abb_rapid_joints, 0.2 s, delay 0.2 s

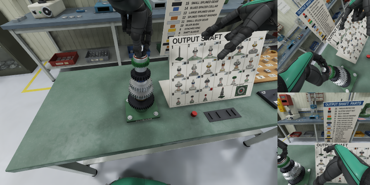R joints 106 76 -66 122 -84 61 -118, 501 -159 300, 0 62 -79, 100 0 1, 96, tips 15 -12 123, 24 105 124, 7 106 125, -10 40 66, -21 39 60. L joints 134 40 -88 117 87 -84 67, 468 38 294, 0 1 -100, -98 21 0, 24, tips 16 -28 124, 25 -67 125, 6 -68 125, -10 -43 56, -22 -41 51. Torso joints 155. Base. Camera 192 9 431, 66 9 -75, 11 -99 -3
T_ROB_R: MoveAbsJ [105.9,76.1,-66.1,121.9,-83.7,60.8,-117.9], vmax, fine, tool0;
T_ROB_R: g_MoveTo 96.0;
T_ROB_R: Set_thumb [14.8,-12.1,123.0];
T_ROB_R: Set_index [23.7,105.4,124.4];
T_ROB_R: Set_middle [6.7,106.3,124.8];
T_ROB_R: Set_ring [-9.7,40.2,65.7];
T_ROB_R: Set_little [-21.2,39.1,60.0];
T_ROB_L: MoveAbsJ [134.3,40.1,-87.5,117.2,86.9,-84.0,66.8], vmax, fine, tool0;
T_ROB_L: g_MoveTo 24.0;
T_ROB_L: Set_thumb [15.9,-28.2,123.9];
T_ROB_L: Set_index [25.0,-66.6,124.9];
T_ROB_L: Set_middle [6.1,-67.9,124.9];
T_ROB_L: Set_ring [-9.7,-42.8,55.9];
T_ROB_L: Set_little [-21.7,-41.4,51.2];
Set_torso [155.2];
Set_base [0.0,0.0,0.0];

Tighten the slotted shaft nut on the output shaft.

T_ROB_R: MoveAbsJ [102.9,77.3,-67.5,122.9,-84.5,61.5,-127.2], vmax, fine, tool0;
T_ROB_R: g_MoveTo 88.4;
T_ROB_R: Set_thumb [14.8,-3.3,124.4];
T_ROB_R: Set_index [23.6,97.2,125.9];
T_ROB_R: Set_middle [6.6,99.4,125.5];
T_ROB_R: Set_ring [-9.7,40.4,65.7];
T_ROB_R: Set_little [-21.6,39.7,59.3];
T_ROB_L: MoveAbsJ [134.3,40.3,-87.3,116.9,87.2,-83.9,65.9], vmax, fine, tool0;
T_ROB_L: g_MoveTo 27.7;
T_ROB_L: Set_thumb [16.7,-25.9,124.1];
T_ROB_L: Set_index [23.8,-69.5,125.1];
T_ROB_L: Set_middle [6.0,-69.8,125.1];
T_ROB_L: Set_ring [-9.8,-43.0,55.8];
T_ROB_L: Set_little [-21.2,-41.1,51.8];
Set_base [0.2,0.2,0.0];
